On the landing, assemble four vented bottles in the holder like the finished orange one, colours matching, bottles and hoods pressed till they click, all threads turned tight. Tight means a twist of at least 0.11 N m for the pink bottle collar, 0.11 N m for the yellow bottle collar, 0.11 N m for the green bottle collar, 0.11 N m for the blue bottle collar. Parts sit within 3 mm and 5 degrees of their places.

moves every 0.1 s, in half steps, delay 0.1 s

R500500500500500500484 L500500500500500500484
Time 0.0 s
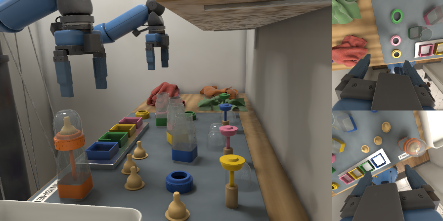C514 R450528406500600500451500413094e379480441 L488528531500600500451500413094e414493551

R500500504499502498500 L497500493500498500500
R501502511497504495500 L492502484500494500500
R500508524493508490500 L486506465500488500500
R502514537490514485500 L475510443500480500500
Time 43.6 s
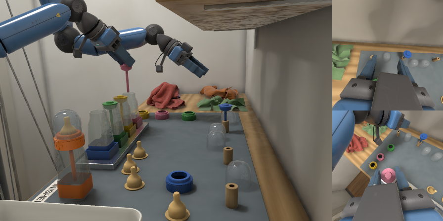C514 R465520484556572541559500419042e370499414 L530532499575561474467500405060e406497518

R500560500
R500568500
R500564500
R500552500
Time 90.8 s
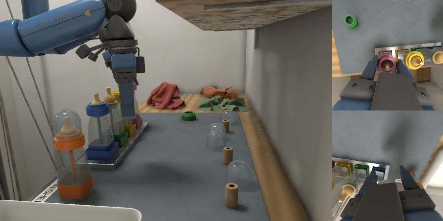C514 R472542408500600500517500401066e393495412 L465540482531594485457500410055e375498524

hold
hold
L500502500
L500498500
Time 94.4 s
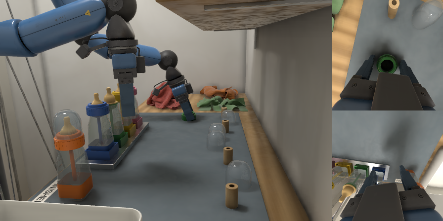C514 R472542408500600500517500401066e393495411 L517575511534594498493500400065e422491517

hold
L500500500500500500497
hold
L500498500
L498488500
L498474498
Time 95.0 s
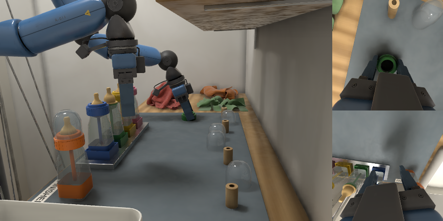C514 R472542408500600500517500401066e393495411 L518575511534594498493500400055e423491517

L491458491500502500500
L482444478500506500500
L463442456500514502500
L447446435500520502500
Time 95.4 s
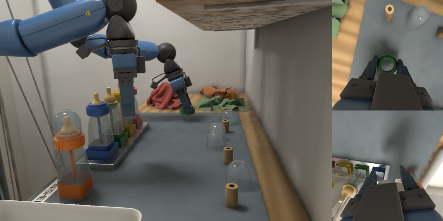C514 R473542408500600500517500401066e393495411 L516566508534594497491500400055e417493516

L440450426500524500500
L435450422500526500500
L435450422498524500500
L435450420498524500500
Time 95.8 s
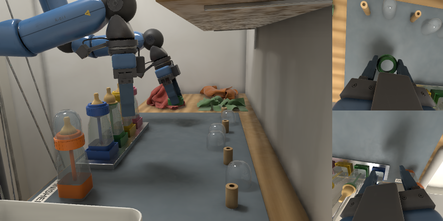C514 R472542408500600500517500401066e393495411 L503554493533594492475501403055e405497515

L435452420500526500500
L435452420500526502500
L435452420500526502500
L435452420500526500500
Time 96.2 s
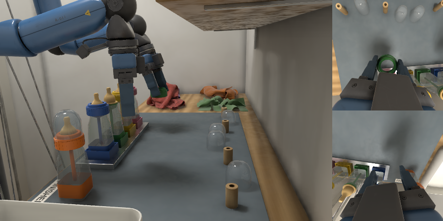C514 R472542408500600500517500401066e393495411 L490545478532594486459501409055e397498515

L435452418498526500500
L433454419498526502500
L431458421500524502500
L431462421500524500500
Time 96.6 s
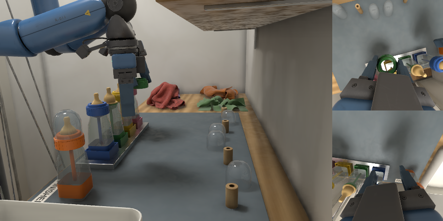C514 R472542408500600500517500401066e393495411 L474533459528594480441500419055e394498514

L436474424498524500500
L443488436498522502500
L459498454500516502500
L475502472500510500500
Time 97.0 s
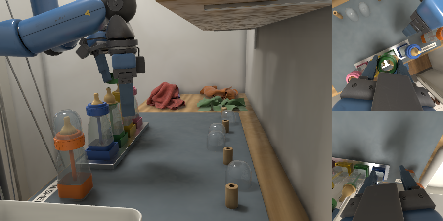C514 R472542408500600500517500401066e393495411 L460527443524594475428500431055e393498512

L489502487
hold
hold
L500508500
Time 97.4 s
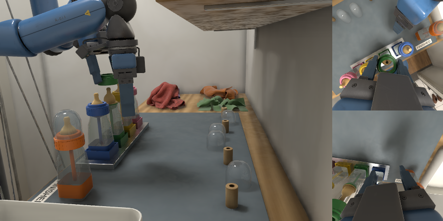C514 R472542408500600500517500401066e393495411 L457527440523594475425500434055e393498511

L500518500
L500532500
L500546500
L498552500
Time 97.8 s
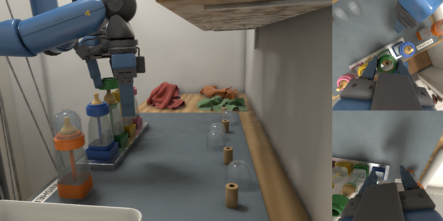C514 R472542408500600500517500401066e393495411 L457531440523594474425500434055e392498512

L498550500
L500536500
L500522500500500500511
hold
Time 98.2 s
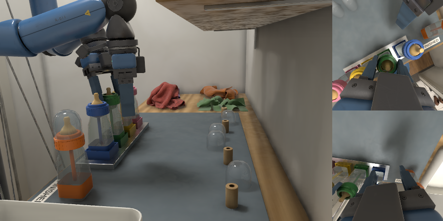C514 R472542408500600500517500401066e393495411 L457542440523594474425500434055e391499514

hold
hold
hold
L498490502
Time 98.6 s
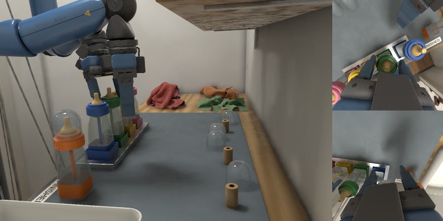C514 R472542408500600500517500401066e393495411 L457543440523594474425500434066e391499514

L496476504
L497460508500498500500
L497450512500494502500
L502452522504486504500
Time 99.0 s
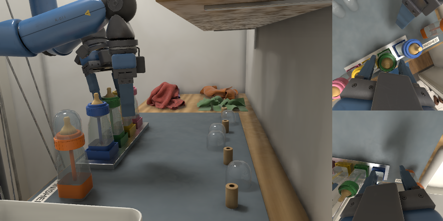C514 R472542408500600500517500401066e393495411 L456539440523594474425500434066e391499514

L507462531507478505500
L510474541507472507500
L511482545507468509500
L509486549507466509500
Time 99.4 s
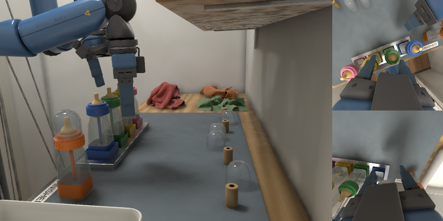C514 R472542408500600500517500401066e393495411 L457529447523596481436500423066e392498513

L507490552507464509500
R497496510 L505494552505464512500
R492492523 L505498550505466512500
R489486545 L505500552505466512500
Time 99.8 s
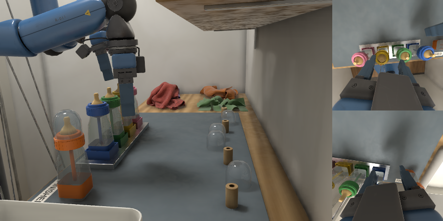C514 R472541409500600500517500401066e393495412 L459527458518598491459500409066e393498513

R483480566 L506502554503466512500
R479476585 L506504554501466510500
R472474593500502502500 L505508552501466510500
R463478588 L505512550501466508500
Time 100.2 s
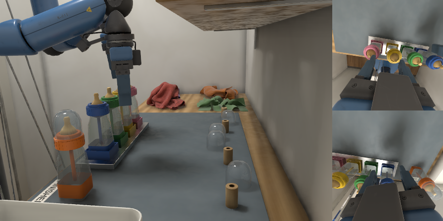C514 R469538420500600500517500401066e391496415 L461528468512599497481499402066e393498514

R456486575 L507518548499466508500
R451496553 L506526540499470512500
R453508533502498500500 L505534530501476512500
R469530515 L504546518503484508500
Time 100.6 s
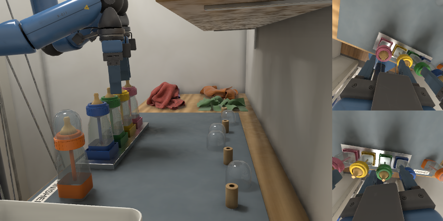C514 R460534439500600499516499401066e386497418 L462532480504600499510498400066e393499515

R486546505 L503552506
R496542500 L500544502
R500530500 L500530500500500500500
R500514500 L500514500
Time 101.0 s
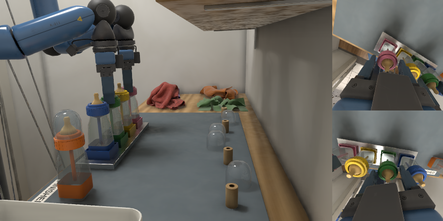C514 R455542441500600500517500401066e381498417 L463542482500600500517500401066e392499516

hold
hold
hold
R500500500500470500500 L500500500500470500500
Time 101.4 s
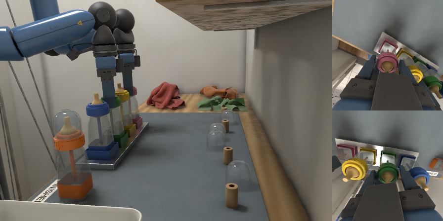C514 R455544441500600500517500401066e380498417 L463544482500600500517500401066e392499516

R500500500500440500500 L500500500500438500500
R500498500500420500500 L500498500500420500500
R500498500500410500500 L500498500500412500500
R500500500500408500500 L500500500500408500500
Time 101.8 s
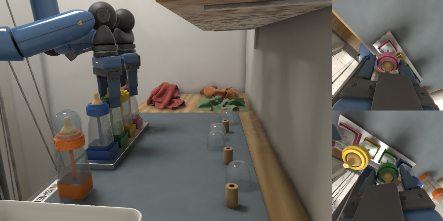C514 R455544441500600500560500420066e380498417 L463544482500600500560500420066e392499516

R500500500500408500500 L500500500500406500500
R500498500500406498500 L500498500500406500500
R500498500500406498500 L500498500500406500500
R500500500500406500500 L500500500500406500500
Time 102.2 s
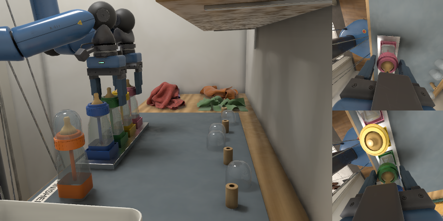C514 R456544441500600500598500479066e380498417 L463544482500600500598500479066e392499516

R500500500500406500500 L500500500500406500500
R500500500500406500500 L500500500500406500500
R500500500500408500500 L500500500500408500500
R500500500500416500500 L500500500500416500500
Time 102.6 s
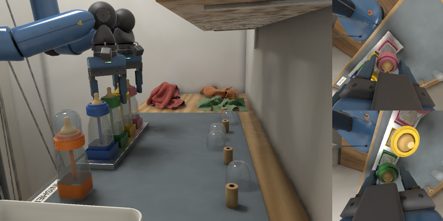C514 R456544441500600500588500548066e380498417 L463544482500600500588500548066e392499516

R500500500500430500500 L498500500502430500500
R498498500500458500500 L498500500502458500500
hold
R500500500
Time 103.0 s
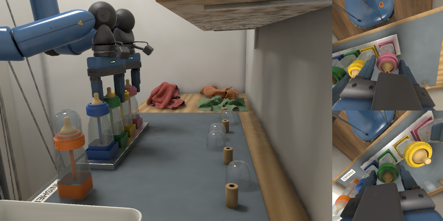C514 R455544441500600500560500580066e381498417 L463544482500600500560500580066e392499516

R500500500500500500487 L500498500500500500487
hold
hold
R500500500
R500500500500500500496
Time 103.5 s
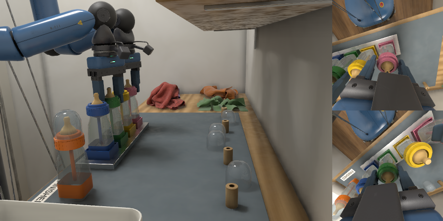C514 R455544441500600500560500580055e381498417 L463544482500600500560500580056e392499516

hold
R500500500500506498496 L500500500500506500496
R500502500500534498500 L500502500500536500500
R500502500500568500500 L500502500500568500500
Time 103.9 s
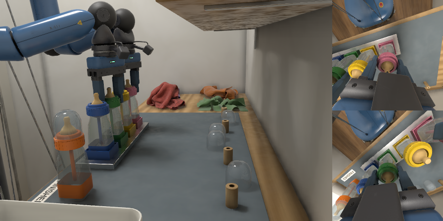C514 R455544441500600500564500577055e380498417 L463544482500600500564500577055e392499516

R500504500500590500500 L500504500498590500500
R500504500500602500500 L500504500498602500500
R500506500500608500500 L500506500500606500500
R500506500500608500500 L500506500500608500500
